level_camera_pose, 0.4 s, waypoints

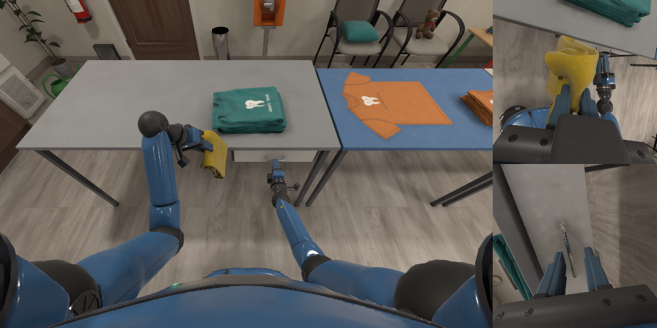R 140 811 545, 0 25 97, 0 97 -25, 30. L -142 566 451, 46 83 32, 88 -46 -8, 17. Base. Head 0 56. Camera 1505, 0 83 56, 100 0 0
R535703386500525597500597475030 L464641363546583532588454492017 B500500500 E500500

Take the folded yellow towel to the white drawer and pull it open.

R535702392 L464641363546583532588454492010 E499500
